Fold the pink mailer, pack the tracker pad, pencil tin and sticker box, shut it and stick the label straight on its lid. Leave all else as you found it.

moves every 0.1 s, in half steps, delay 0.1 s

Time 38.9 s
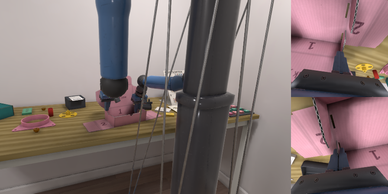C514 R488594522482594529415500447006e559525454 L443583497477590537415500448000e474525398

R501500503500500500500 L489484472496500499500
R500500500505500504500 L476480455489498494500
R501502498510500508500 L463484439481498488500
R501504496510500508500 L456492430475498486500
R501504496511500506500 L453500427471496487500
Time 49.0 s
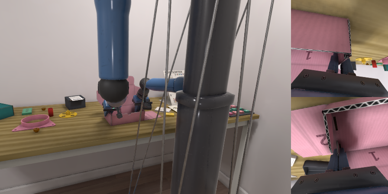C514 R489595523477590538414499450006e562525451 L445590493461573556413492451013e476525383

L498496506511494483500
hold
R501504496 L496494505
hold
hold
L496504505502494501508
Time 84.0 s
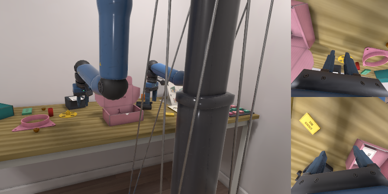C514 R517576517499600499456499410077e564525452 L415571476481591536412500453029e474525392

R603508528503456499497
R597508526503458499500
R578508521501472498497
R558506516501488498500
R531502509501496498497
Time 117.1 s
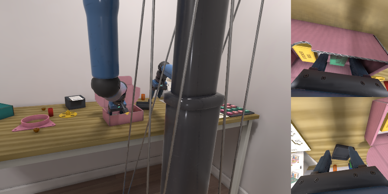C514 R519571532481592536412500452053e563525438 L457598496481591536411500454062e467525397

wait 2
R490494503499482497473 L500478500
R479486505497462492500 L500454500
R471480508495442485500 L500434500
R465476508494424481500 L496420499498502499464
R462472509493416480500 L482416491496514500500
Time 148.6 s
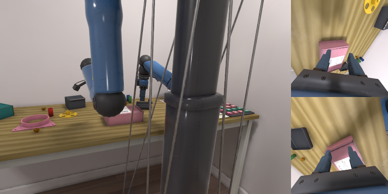C514 R497567505494599513507513401050e556536446 L439563476502584554465450579050e474535376

hold
hold
hold
hold
hold
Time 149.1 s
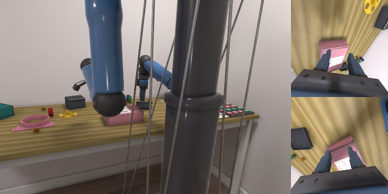C514 R497567505494599513507513401050e556536446 L439563476502584554465450579050e474535376

hold
hold
hold
hold
hold
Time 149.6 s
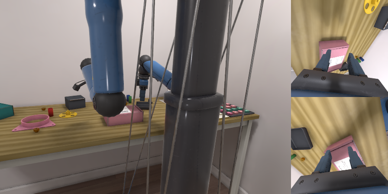C514 R497567505494599513507513401050e556536446 L439563476502584554465450579050e474535376

done
